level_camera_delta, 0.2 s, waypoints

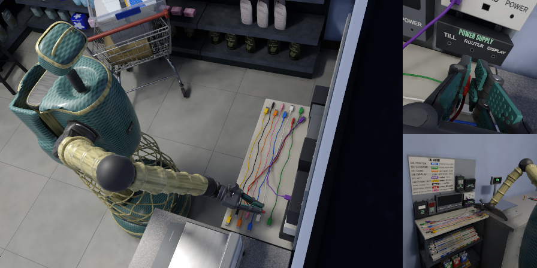R 15 1412 539, 88 32 -34, -36 0 -93, 10. Base. Camera 1503, -13 83 54, 99 15 0

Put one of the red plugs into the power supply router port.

R518497492500500500491 B500500500
